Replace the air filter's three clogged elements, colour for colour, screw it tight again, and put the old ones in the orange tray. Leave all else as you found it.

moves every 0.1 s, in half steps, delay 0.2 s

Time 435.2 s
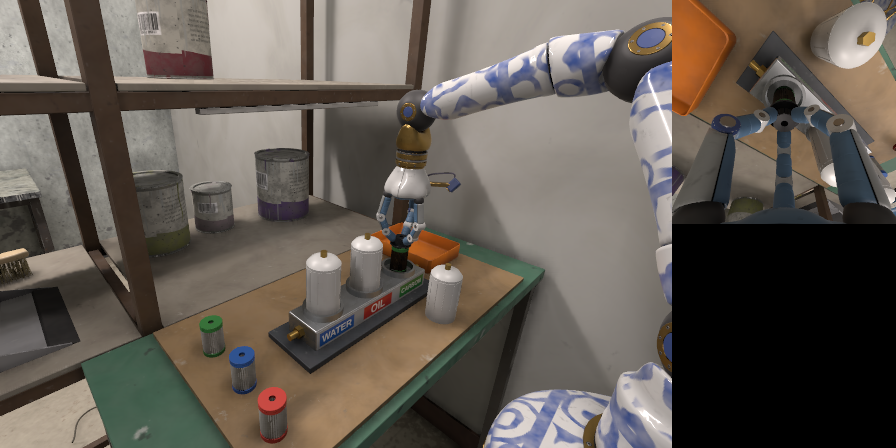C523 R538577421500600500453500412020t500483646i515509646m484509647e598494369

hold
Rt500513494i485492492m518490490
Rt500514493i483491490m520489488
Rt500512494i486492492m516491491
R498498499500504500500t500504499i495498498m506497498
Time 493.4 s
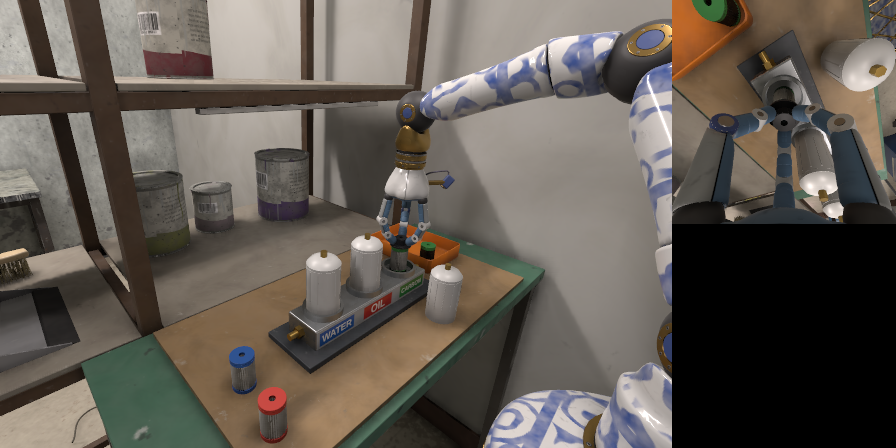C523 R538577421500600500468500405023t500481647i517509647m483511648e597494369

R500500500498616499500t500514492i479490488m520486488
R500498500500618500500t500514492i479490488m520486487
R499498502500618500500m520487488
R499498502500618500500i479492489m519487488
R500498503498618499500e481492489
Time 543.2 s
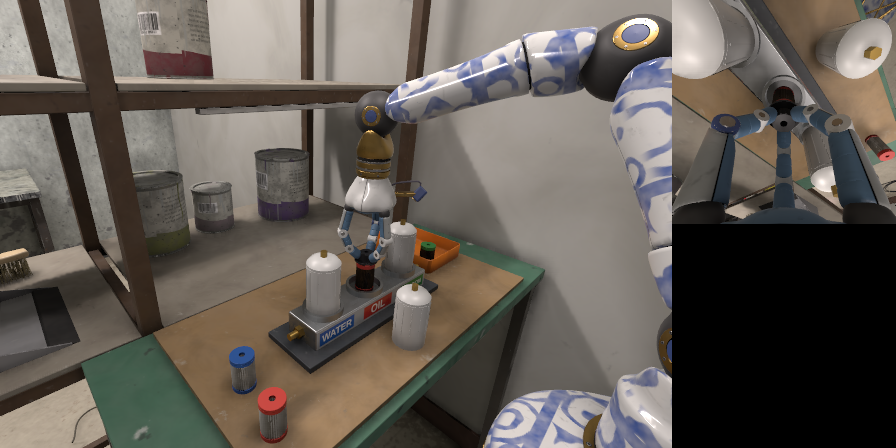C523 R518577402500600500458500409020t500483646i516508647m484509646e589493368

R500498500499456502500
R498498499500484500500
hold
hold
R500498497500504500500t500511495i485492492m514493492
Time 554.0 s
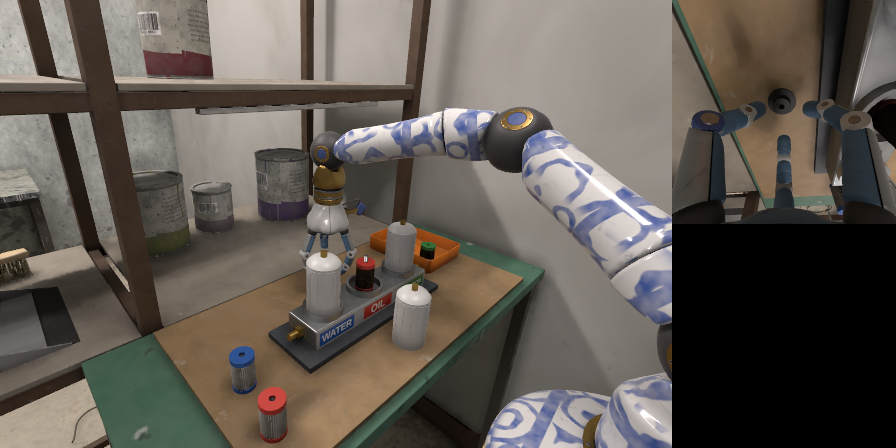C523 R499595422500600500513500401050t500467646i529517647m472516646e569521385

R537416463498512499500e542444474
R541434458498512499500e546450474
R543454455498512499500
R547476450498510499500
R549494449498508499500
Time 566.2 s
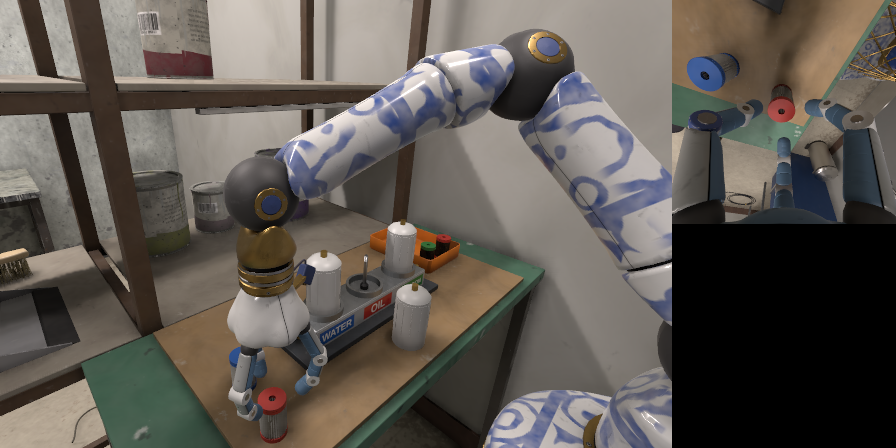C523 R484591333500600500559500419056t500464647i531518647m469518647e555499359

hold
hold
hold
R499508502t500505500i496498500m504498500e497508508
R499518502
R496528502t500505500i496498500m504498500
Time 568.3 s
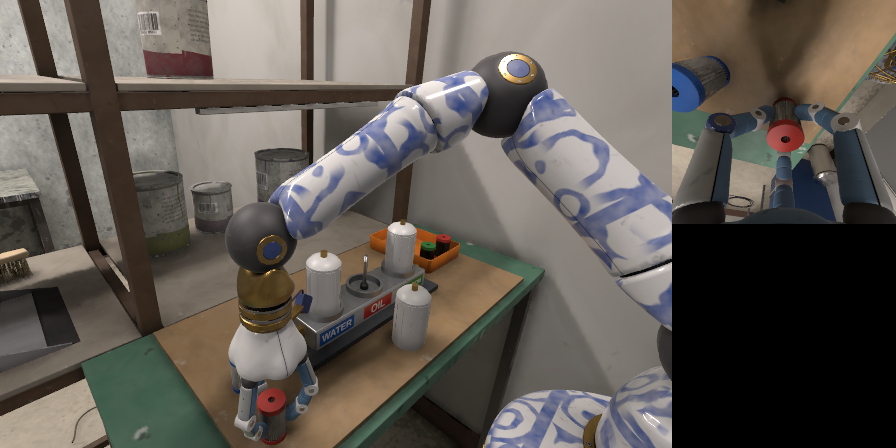C523 R483603334500600500560500420029t500479646i520511646m480511646e550505362

R502468504
R510448517500506500500
R518432533498512499500
R527424552498516499500i489495495m510494495
R533426564500520500500t500509497i487495495m511493495e562468506
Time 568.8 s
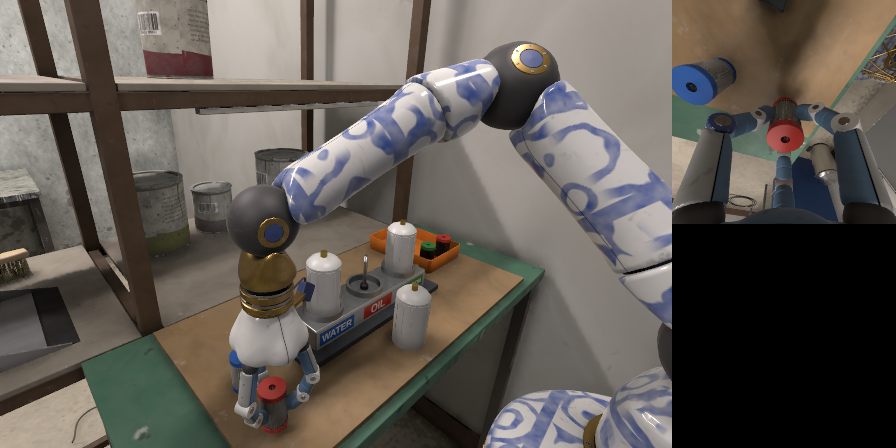C523 R483598335500600500559500419029t500479646i520511646m480511646e554501361

R537426572500524500500t500510496i486494494m513492494
R537428574498524499500i486494494
R536430573500522497500i486493494
R537430574501522498500
R537432572501524498500
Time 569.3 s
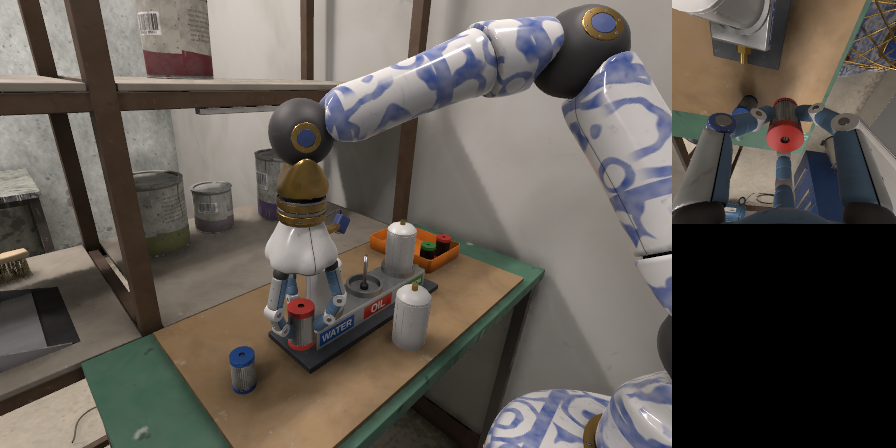C523 R492576352499600500541500409029t500479646i519512646m480511646e571492361

R538436573500524497500
R536452573500522497500
R537472574500522500500
R541494582500524500500
R547512589501524498500t500509496i488495495m512494494e526512522
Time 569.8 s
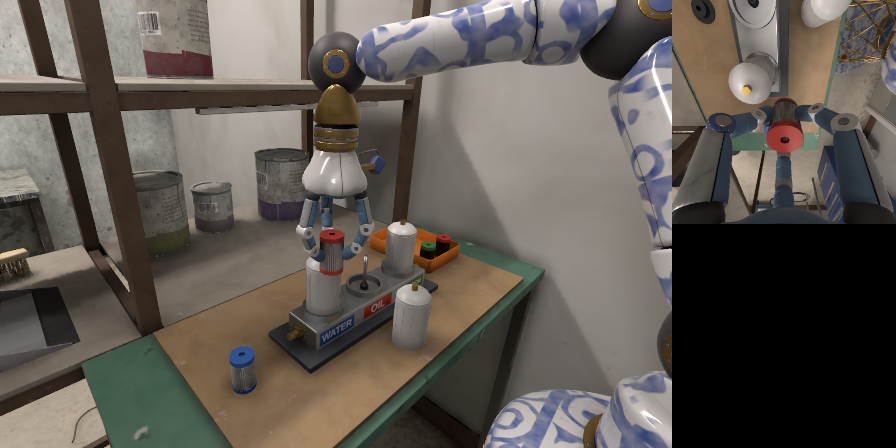C523 R502559372500600500521500402029t500479646i519512646m480511646e582487359

R547528592501522498500t500507497i490496496m510496496
R543538584501520498500m511495495
R535536568500514500500
R525530551502508501500t500508496i488495495m513494494
R516518532503504500500t500507497i490495496m511495495
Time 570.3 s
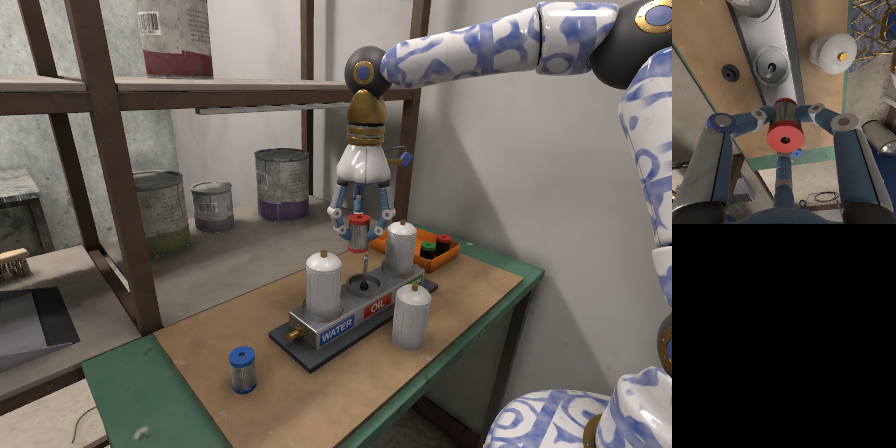C523 R514563394500600499500499400029t500479646i519512646m479512646e589490364

R508510516i490496496m511495496
hold
R502500501
hold
hold
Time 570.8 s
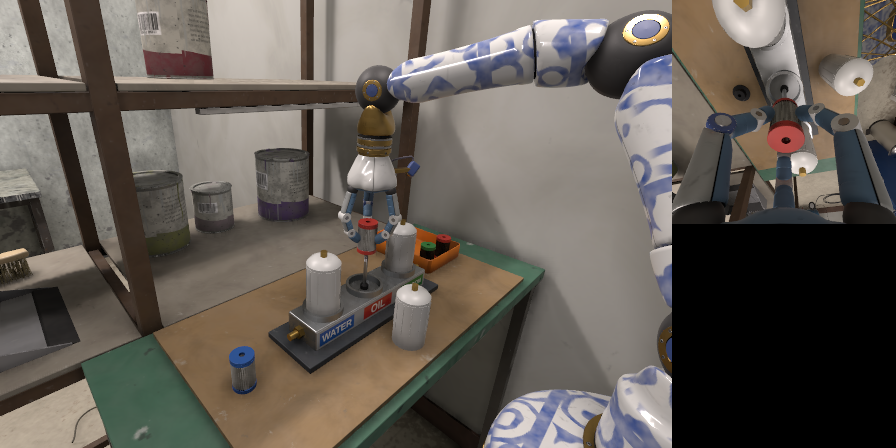C523 R518568402500600500496500400029t500479646i519512646m480512646e590493367

R500510500
R500526500
R502544501
R502556501
R501558498
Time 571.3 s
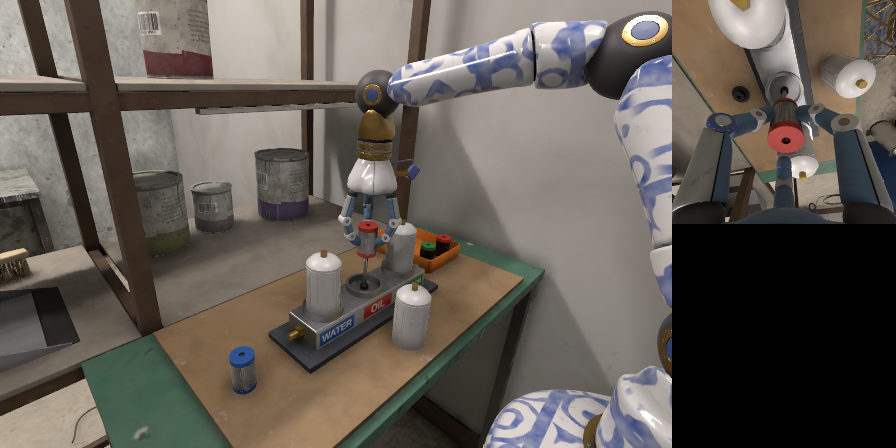C523 R518570402500600500496500400029t500479646i519512646m479512647e590493368

R500550497t500508497i488495495m513494494
R500538500t500509496i487494494m515493493
R500528500t500510496i486493494
R500522500t500506498i490496496m511495496
R501520498m511496496
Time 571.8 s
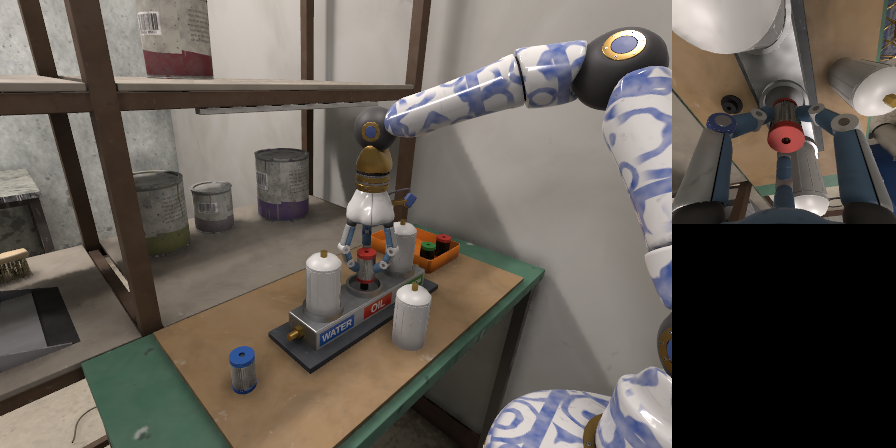C523 R518584402500600500496500400029t500480646i519513646m480512646e589497372

R500516500e503510510
R500512500
hold
Rt500507497i489495496m513494495
Rt500509496i487495495m514494494
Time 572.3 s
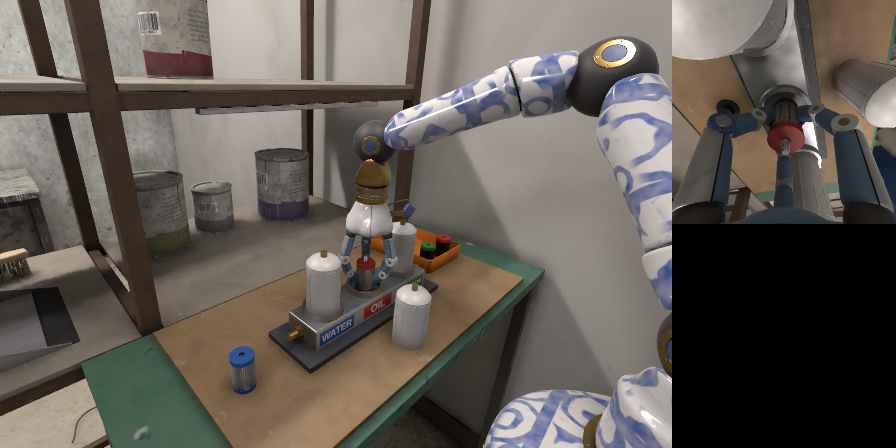C523 R518589402500600500496500400029t500480646i519513646m480512646e589499374

Rt499510496i486494494m515493493
R500500500
Rm514494494
hold
hold
R500500500
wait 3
Rt499509496
R500502500500496500500t500504499i493497498m507497498
R500504500500494500500t500499500i500500501m500500501
Ri501500500m499501500
R500502500t500498500i502501500m499501500
R500500500t500498500i502501499m499501499
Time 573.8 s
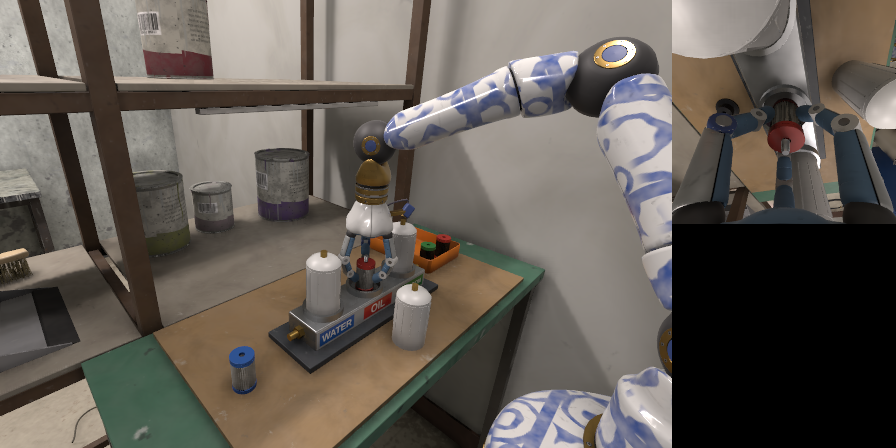C523 R518589403500600500499500400030t500479646i520513647m479512647e589499374

R501494498t500497500i503502500m497502500
R500482500t500492500i505503500m494503500
R500468500500498500500i505502500m496502500
R500448500
R499432502500496500500
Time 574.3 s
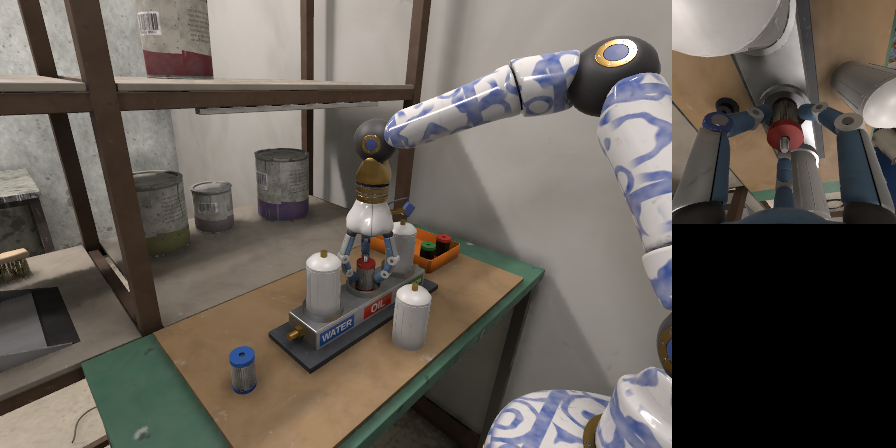C523 R518587402500600500499500400038t500475646i523515647m476515647e589498373

R491436508500496500500
R481454519500494500500
R463478537498492499500
R451502551498492499500
R452532549500494500500
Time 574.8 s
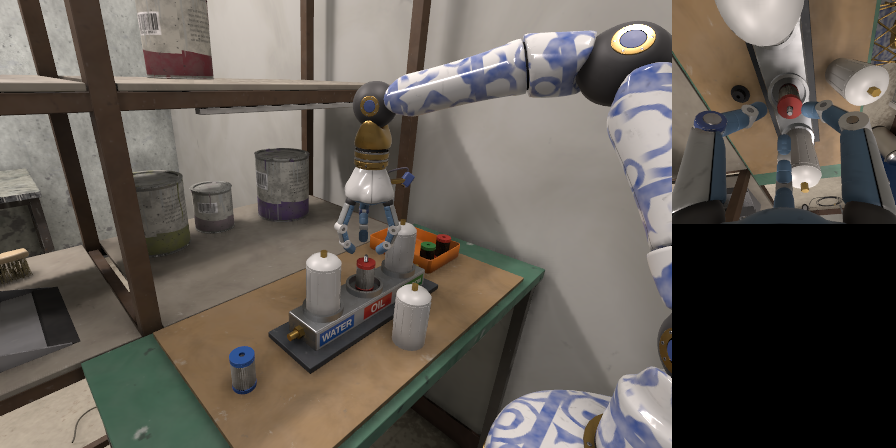C523 R516573404500600501503501400046t500470646i527516646m473516647e589495370

R458554541502494501500
R463574537502494501500
R463588537502494501500e462564534
R465588534502494501500e465566531
R472580529
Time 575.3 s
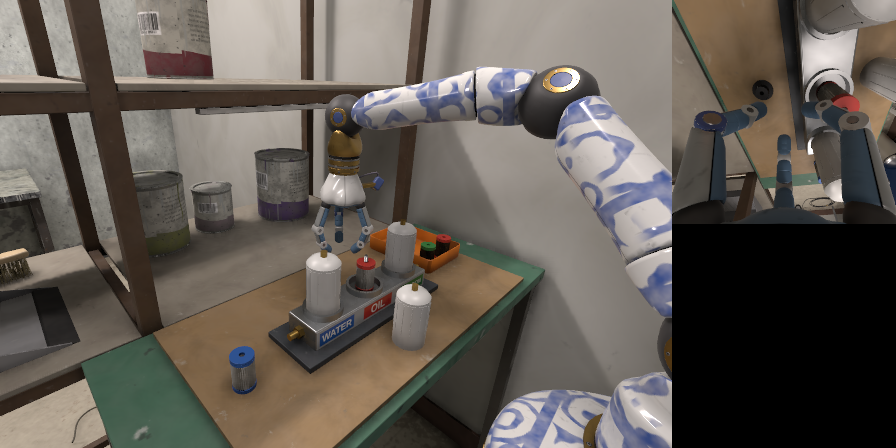C523 R505582416500600499509499400046t500470646i527516646m473516647e576509379

R479560522502498501500
R487540515
R492520507
hold
hold
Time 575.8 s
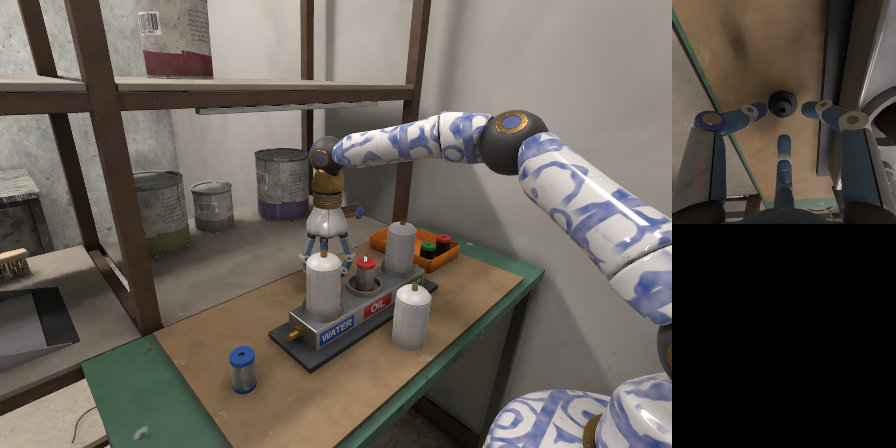C523 R498600423500600499512499401046t500470646i527516646m473516647e568523385

hold
hold
R501506498t500504500i496497500m504497500
R501514498
R500520500t500504500
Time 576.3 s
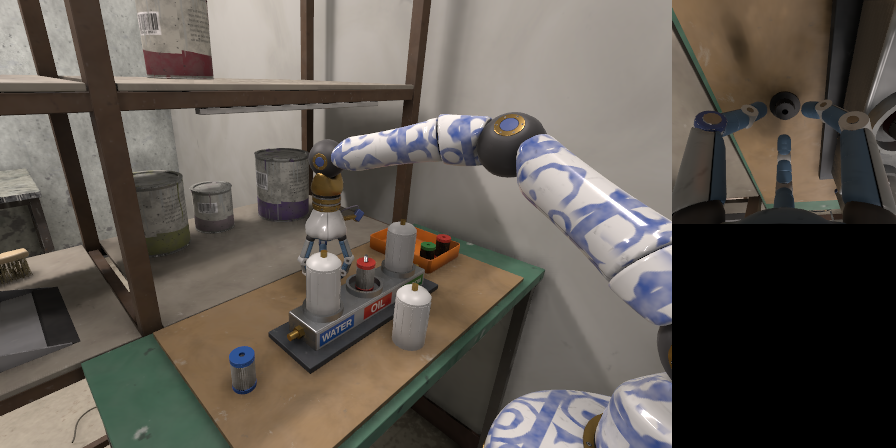C523 R498601423500600499512499401046t500470646i527516646m473516647e567523385

R500524500503500500500t500504500i496498500m504498500
R501522498t500504500i496498500m504498500
R501514498t500504500i496498500m504498500
R500506500t500504500i496498500m504498500
Rt500504500i496498500m504498500
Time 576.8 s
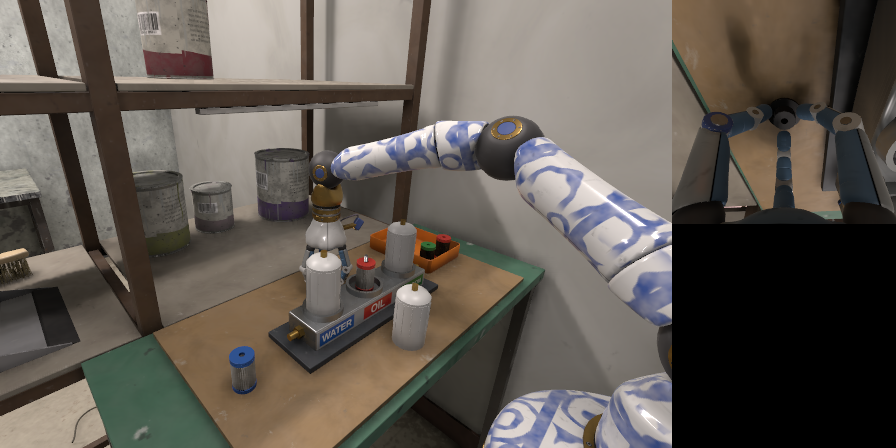C523 R498606423500600501512501401033t500476646i522513646m479512647e567524386

Rt500504500i496498500m504498500
Rt500504500i496497500m504497500
Rt500499500i499499500m501499500
Rt500505498i492495496m508495496
Rt500511494i485491491m515491491
Rt500516492i480489487m520489487
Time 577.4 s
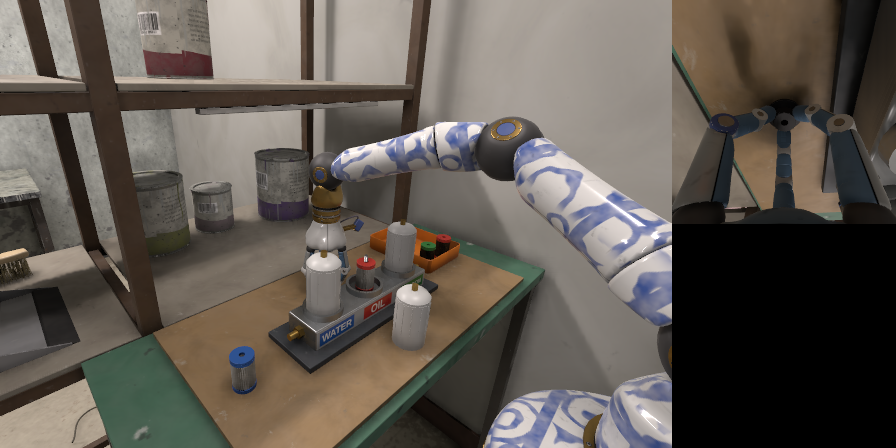C523 R498607423500600501512501401024t500480647i517510647m483510647e567525386

Ri481489489m519490489
hold
R500496500
R500486500
R501470498i481489489m519491490
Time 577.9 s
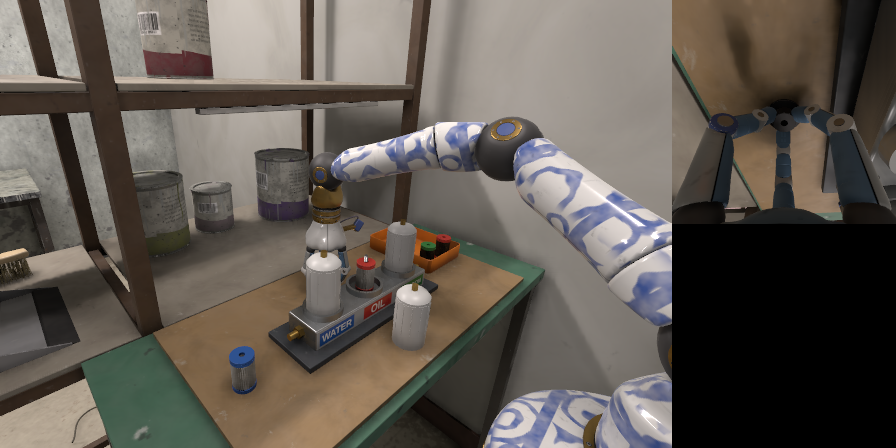C523 R498607423500600501512501401020t500482645i516509646m485508646e567525386

R509446492
R517426483
R527414473
R534410463e544442478
R541410458
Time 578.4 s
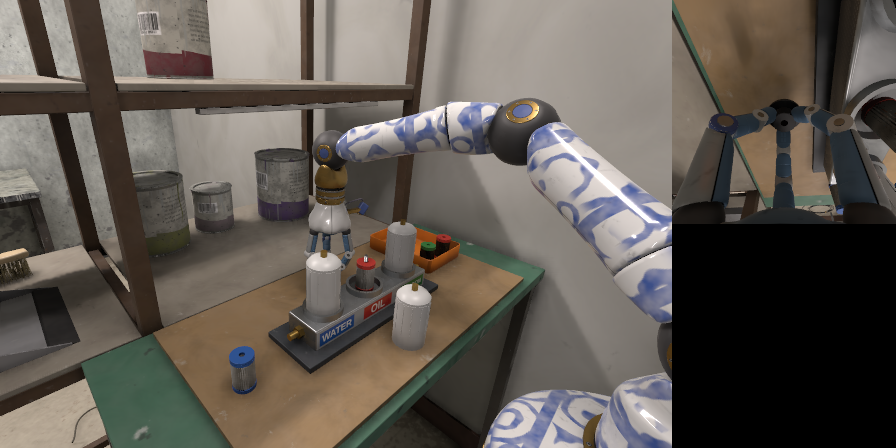C523 R500594421500600501512501401020t500482645i516509646m485508646e570518383

R545416456
R544432453
R544450453
R541478458
R535500466
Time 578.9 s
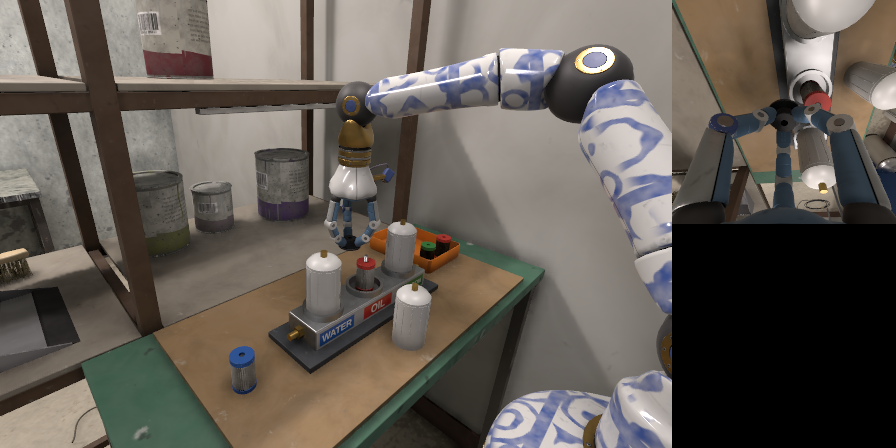C523 R511573409500600502512502401020t500482645i516509646m485508646e583501375

R524508478
R512506487
R505504494
hold
hold
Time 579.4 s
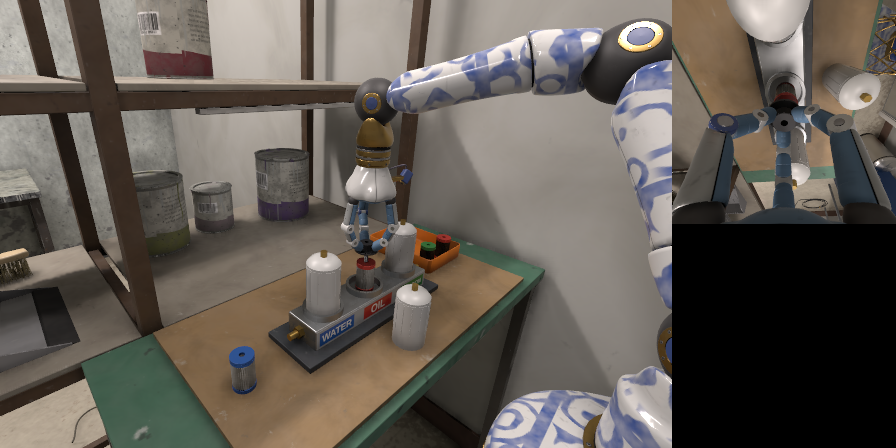C523 R518573402500600501512501401020t500482645i516509646m485508646e590494369

Rm519492489
hold
R500504500
R500510500
R500512500
R500510500
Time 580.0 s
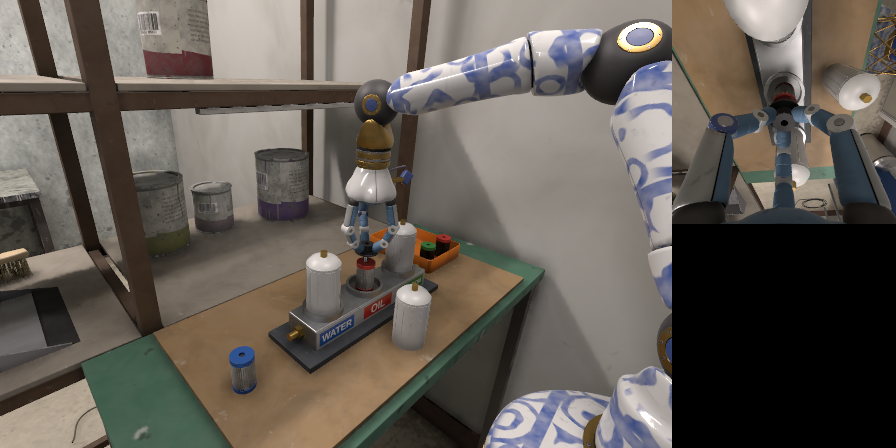C523 R518573402500600501512501401020t500482645i516509646m485508646e590495369

R500510500
R500510500
R500510500
R501510498
hold
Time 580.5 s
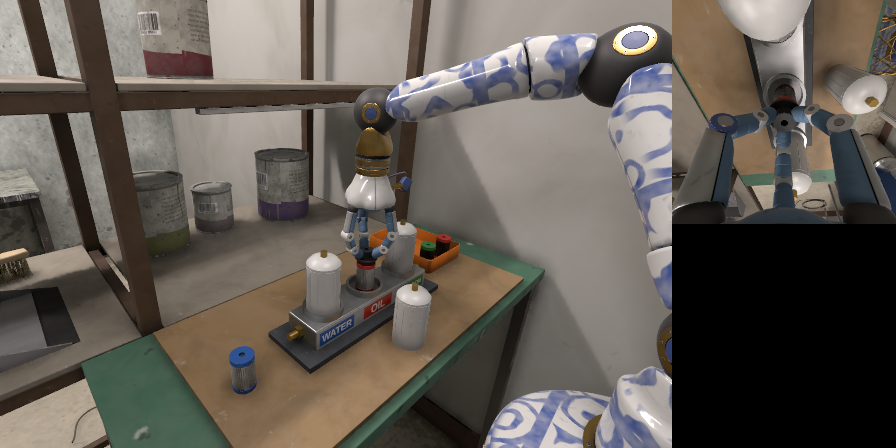C523 R518576402500600501512501401020t500482645i516509646m485508646e590495370

R500502500499500502500
hold
hold
R500502500498532499500
R502502501498568499500
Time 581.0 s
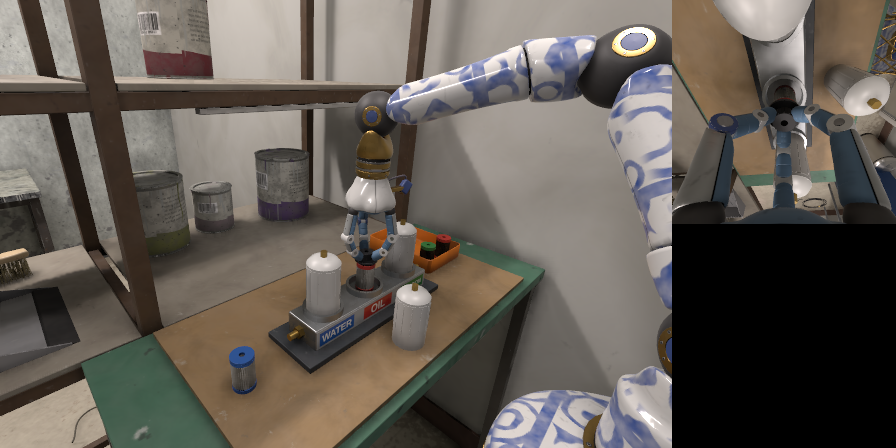C523 R518577402500600500512500401020t500482645i516509646m485508646e590496370

R502502501500592500500e487484481
R503502500500604500500
R503502500498610499500
R501502498498612499500
R501502498498612499500
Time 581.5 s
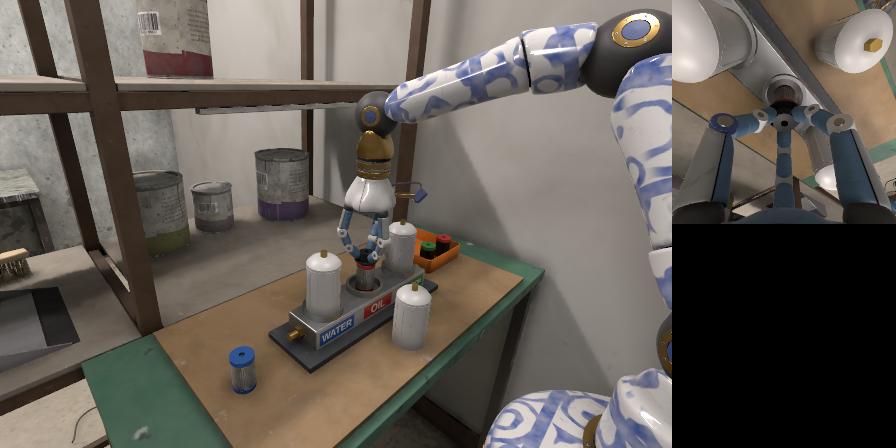C523 R518577402499600500444500417020t500482645i516509646m485509646e588492366

R501502498498610499500e481486481
R501502498498610499500
R501502498500612500500
R501502498500610500500
R501502498498610499500
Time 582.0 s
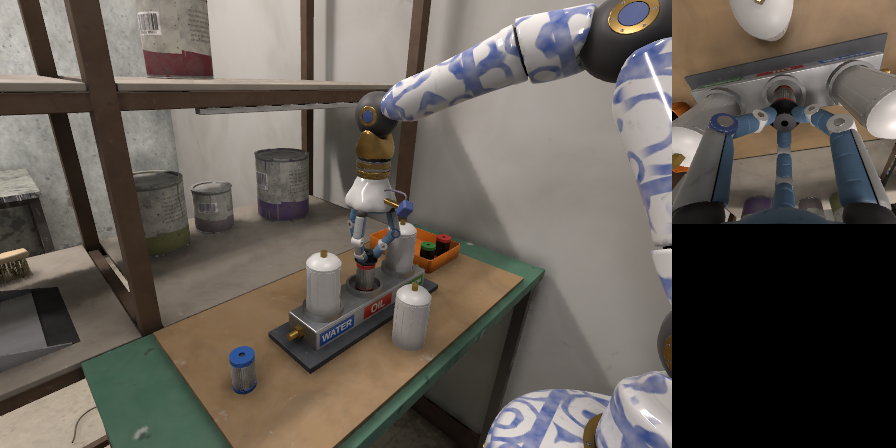C523 R518577402500600500400500495020t500482645i516509646m485509646e582488360

R501502498498612499500e483496485
R500502500498612499500
R500502500500612500500
R498502499501612498500m517491490
R498502499498612499500
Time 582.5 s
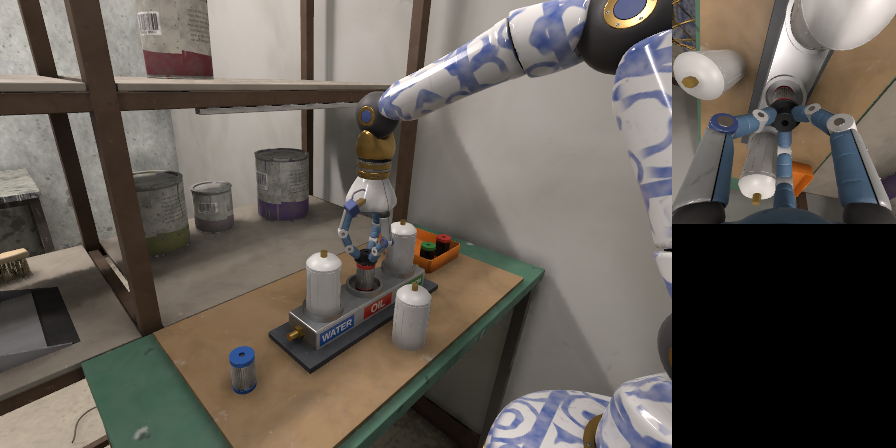C523 R518577402500600500453500588020t500482645i517509646m486509645e578486355

R498502499498612499500
R498502499500612500500e488498489
R498502499500610500500
R500502500500610500500
R500502500500612497500
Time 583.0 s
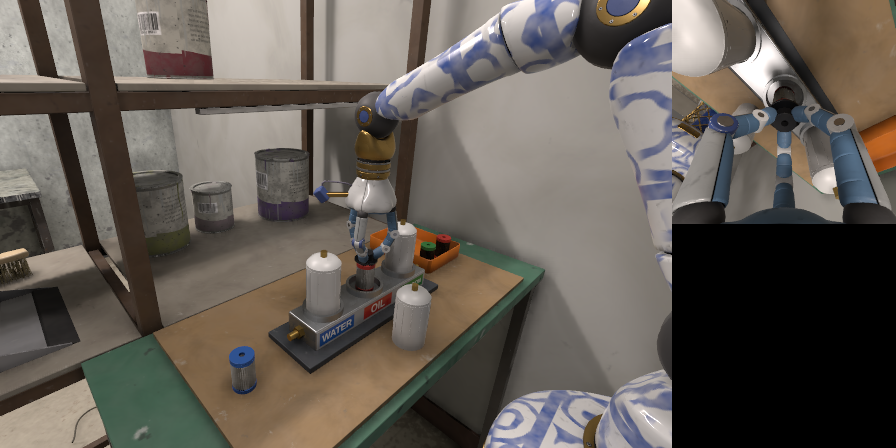C523 R518577402500600500551500586020t500482645i516509646m486509645e573485351

R500502500498612499500
R499502502500608500500
R499502502500598500500
R499502502500582500500
R500502500500548500500
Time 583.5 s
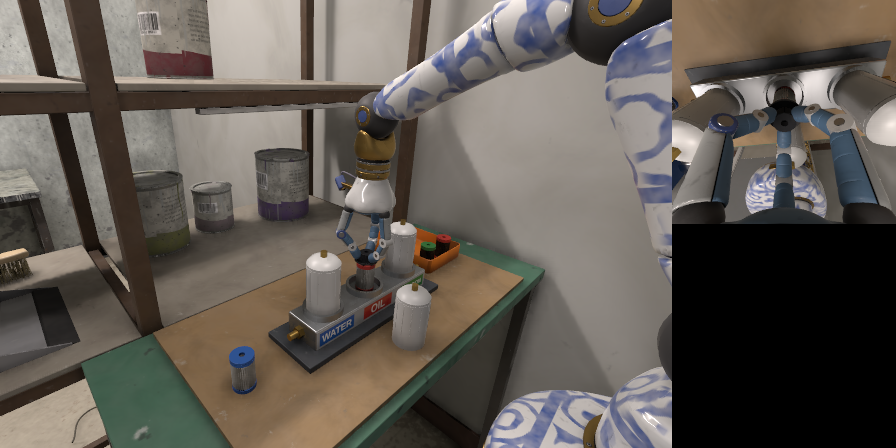C523 R518577402500600500600500502020t500482645i516509646m485509645e570484347

hold
Ri480490488
hold
R502502501498500499500t501510496i484492492m513493494
R502502501498498499500t500504499i494497498m505498498
R500502500500494500500t500499500i501500500m500501500
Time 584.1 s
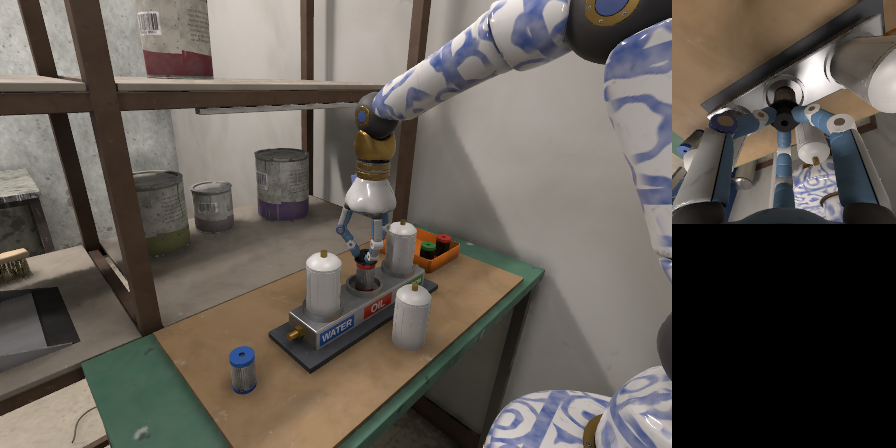C523 R518577402499600500596501473020t500482645i516509646m485509645e568484345

R500502500500482500500i501501500m499501500e507500508
R502502501500468500500t500498500i502501500m499501500
R500500503500436500500t500498500i502501500m498501500
R499500502500404500500t500498499i503500500m499502499
R500500500500390500500
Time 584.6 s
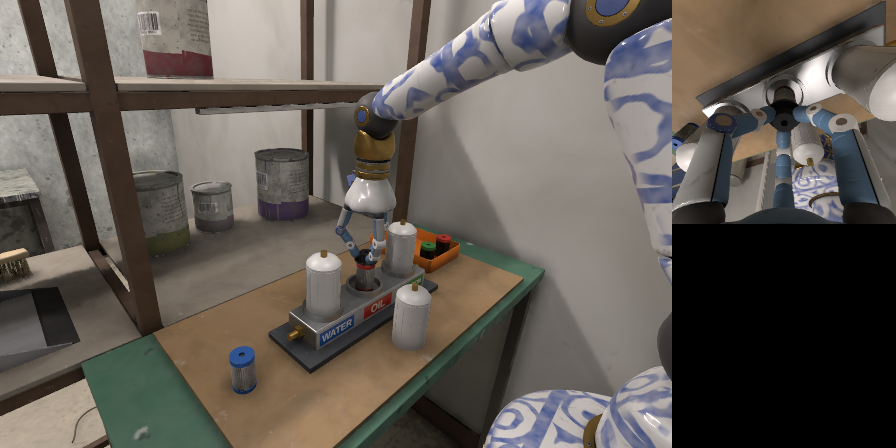C523 R518577402500600500599500485024t500480646i517510646m483509646e569484347

R502498501502390501500i502500500
R500498500500388503500
R500498500500390500500t500500501m498501501
R500500500500390500500t500499501e517504517
R500500500500390500500t500498501i501501500m498501501
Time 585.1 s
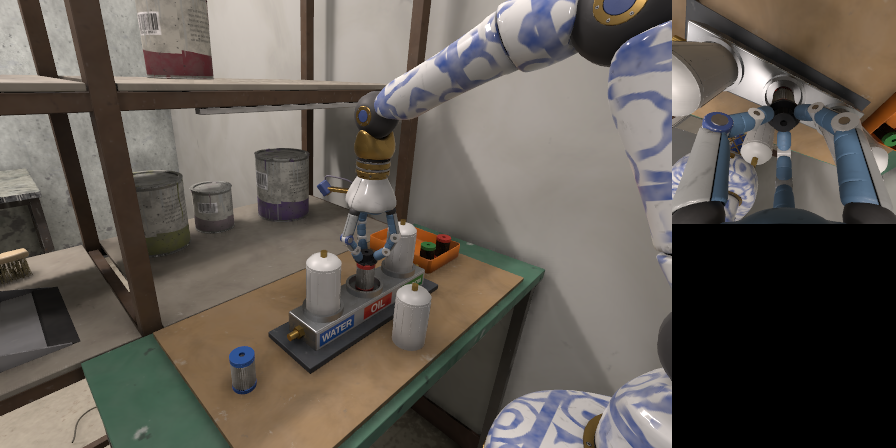C523 R518577402500600500568500573028t500478645i520511646m482511645e572484349

R502500501500390500500t500498501i501501501m498501501
R500500500500388500500
R500500500499388502500
R500498500499388502500
R500498500500390500500e520508520
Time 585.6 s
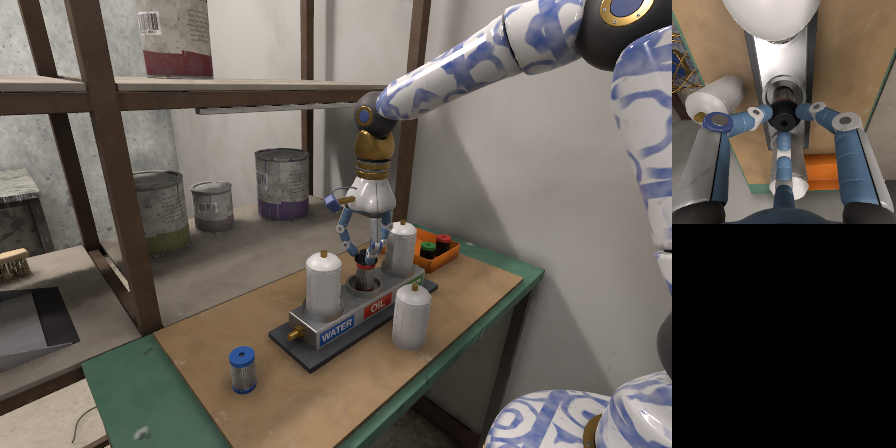C523 R518577402500600500473500596032t500476646i521512647m480512646e576485353

R500500500502392501500
R502500501502390501500
R500500500500388500500
R500500500500388500500
R500500500500390500500e521514525
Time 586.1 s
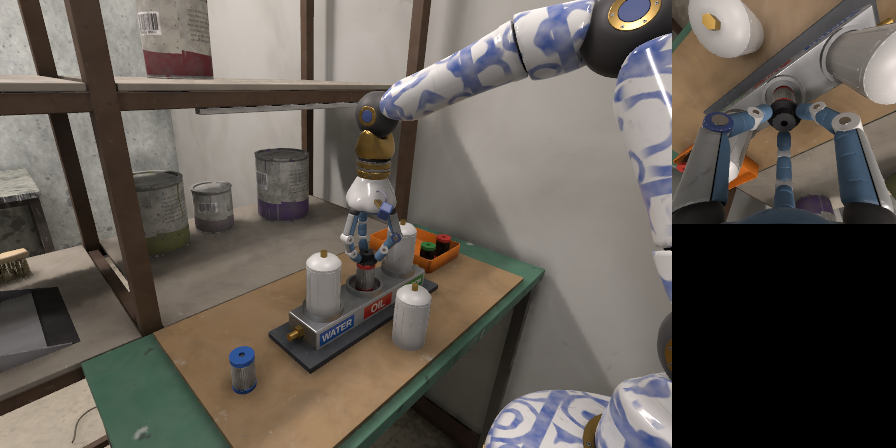C523 R518577402500600500407500536033t500476646i522512647m479512647e581487358

R500500500500390500500
R500500500502390501500
R500500500502390501500
R501498498500390500500
R500500500500396500500e522524531
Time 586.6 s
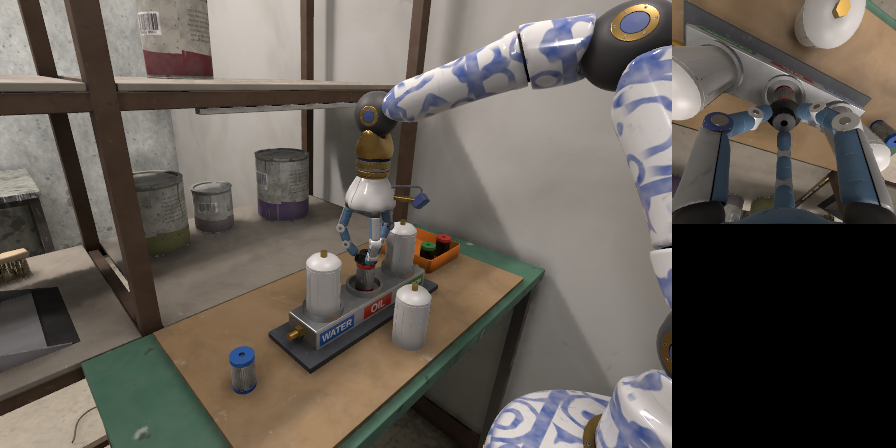C523 R518577402500600500429500430033t500476646i522512647m479512647e586491364

R500500500500408500500
R502500501500442500500
hold
hold
R500500500
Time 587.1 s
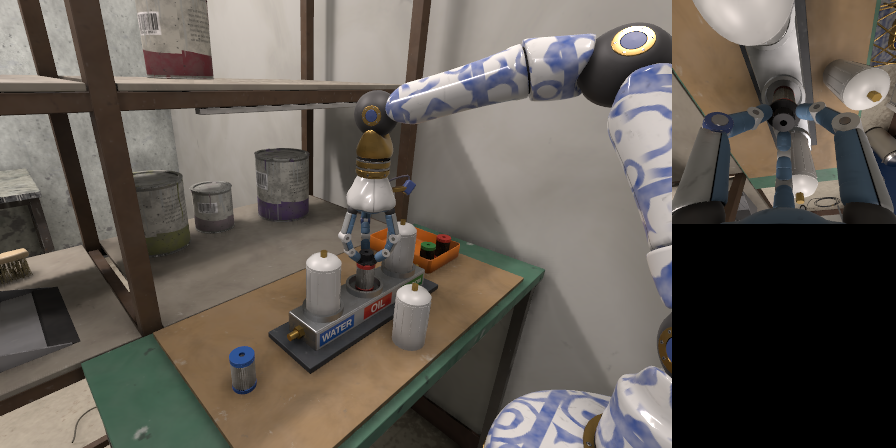C523 R518577402500600500506500400033t500476646i522512647m479512647e590495370

R500500500500500500500t500502500i497499500m502499500
R500500500500494500500t500505500i495498500m504498500
R500500500500488500500
R500500500502490501500t500505500i495497500m504497500
R500500500502502501500t500505500i495497500m504497500
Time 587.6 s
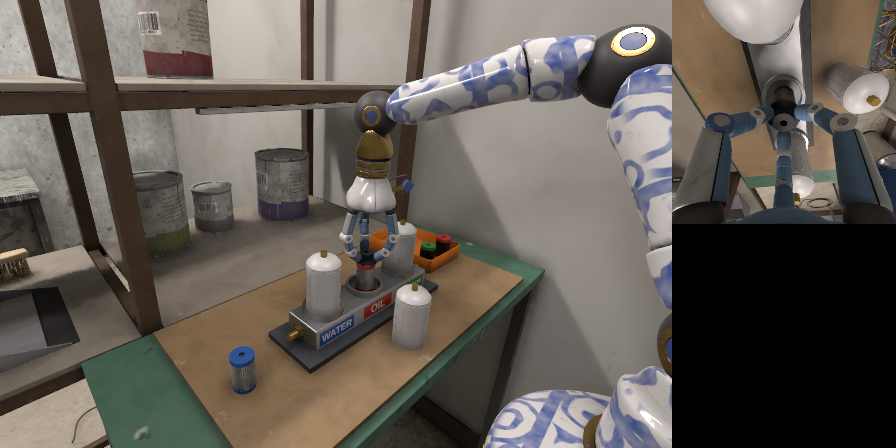C523 R518577402500600500508500400029t500478646i520511647m480511647e590496371

R500498500500534500500t500503499i495497498m504498498
R498500499497566500500t500508496i488493494m512493494
R500500500500590500500t500514492i481490488m518489488
R500500500500602500500t500516491i480489487m518488488
R500498500500608500500t500515493
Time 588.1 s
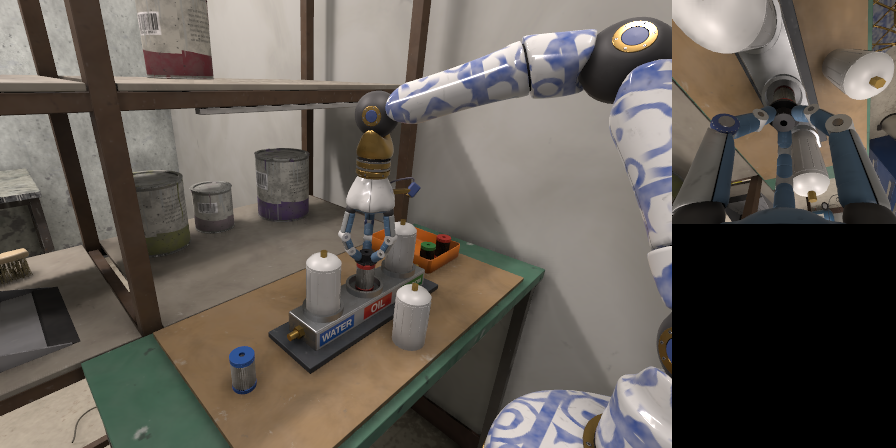C523 R518577402500600500479500402021t500481646i516509647m484510646e589494369

R500498500498610499500t500515493e481484479
R500498500498610499500m517487490
R500498500498610499500i481490489m516487490
R500498500500610500500
R500498500500612500500
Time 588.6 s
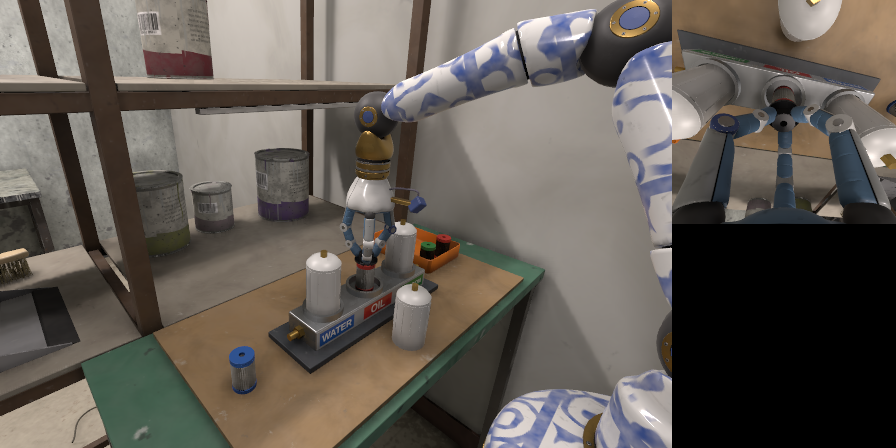C523 R518578402500600500406500465020t500482646i516509646m485510646e584489362

R500498500500610500500e486494482
R500500500498610499500
R503498500498610499500
R501498498500608500500
R501500498500610500500
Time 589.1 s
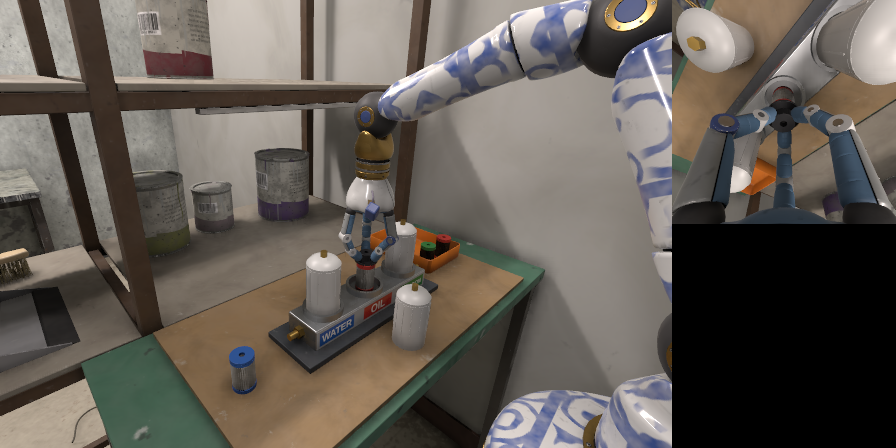C523 R518578402500600500422500563020t500482646i515509646m485509646e579487357

R501498498498610499500
R500498500498610499500
R501500498500608500500e490496490
R501500498501608498500
R501500498500612500500
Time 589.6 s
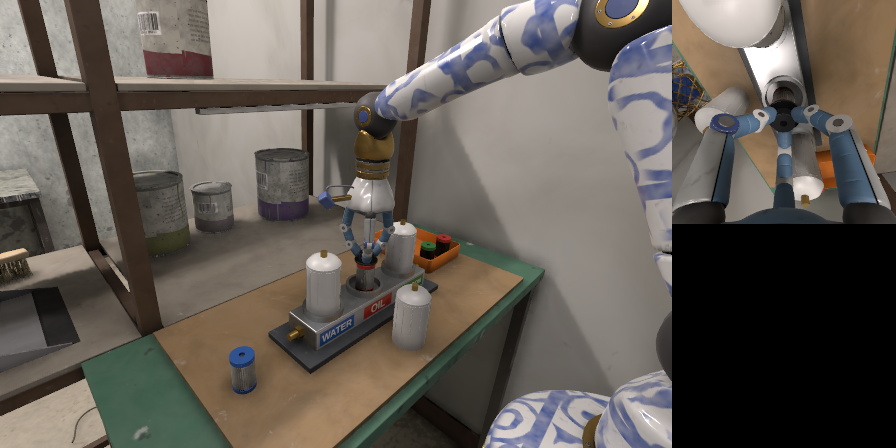C523 R518577402500600500513500599020t500482646i515509646m485510646e574485352

R500500500500610500500
R500500500498610499500m516486490
R500500500498610499500
R500500500500608500500
R500500500501598498500
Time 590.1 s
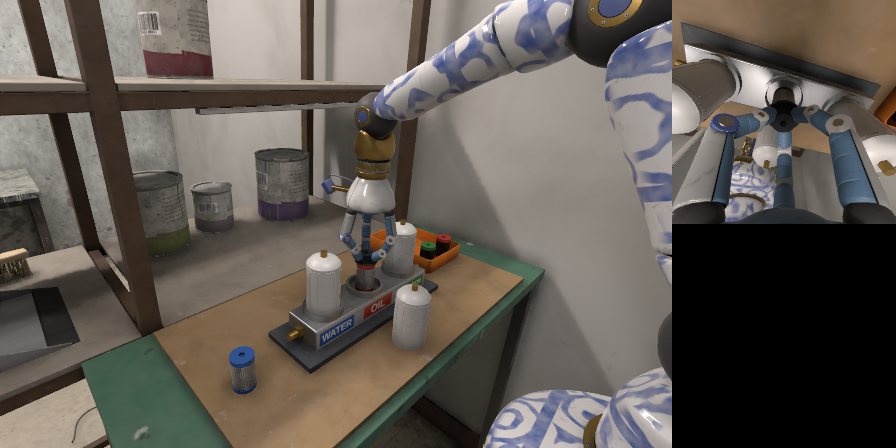C523 R518578402500600499592500540020t500482646i515509646m485509646e571484349

R498500499501582498500e495498494
R498500499500548500500
hold
hold
R500500500500496500500t500511494i486492492m513489492
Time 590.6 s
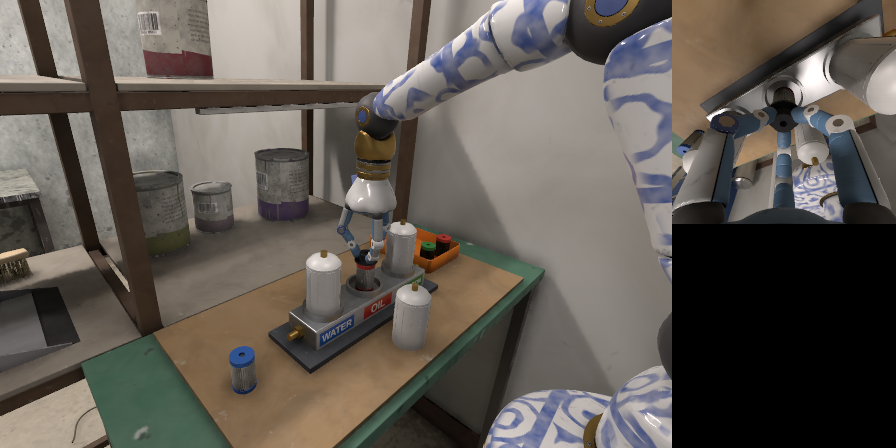C523 R518578402500600500596500472020t500482646i515509646m484509646e569484346

R500500500500492500500t500504498i495497498m504496498
R498498499500482500500t500499500i501500500m500501500
R498498499500468500500t500499500i501501500m499501500
R500500500500436500500t500498500i501500500m499501500
R500500500500406500500t500498500i501500500m498501500
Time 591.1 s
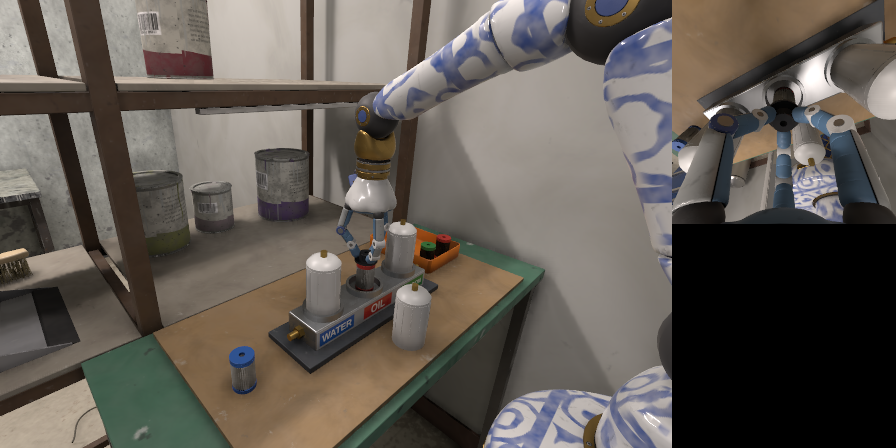C523 R518577402500600500598500482023t500481646i516511647m483510646e569484347

R500498500500392500500t500497500i503500500m497502500
R500498500502390501500t500497500
R500498500502388501500t500498500i503501499
R500500500500390500500i502501500
R500500500500390500500t500499500m499500500e519504519
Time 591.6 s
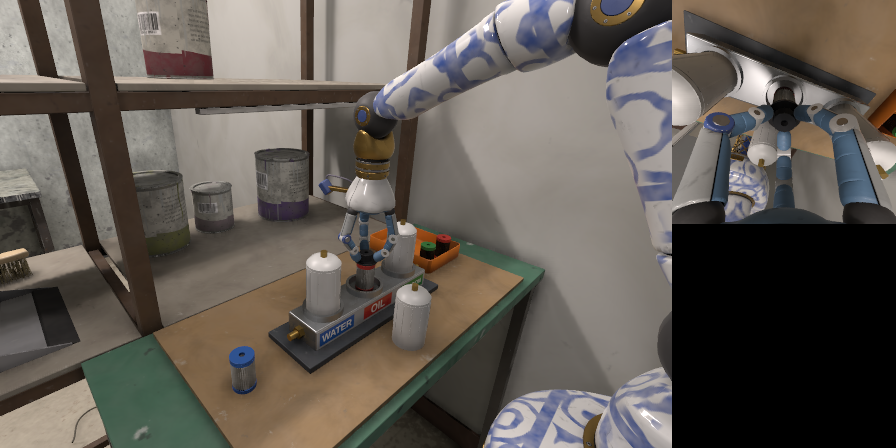C523 R518577402500600500576500565030t500477646i519511647m480512646e571484349

R502500501500388500500
R502498501499388502500i501500500
R500500500499390502500
R500500500500390500500
R500500500500390500500
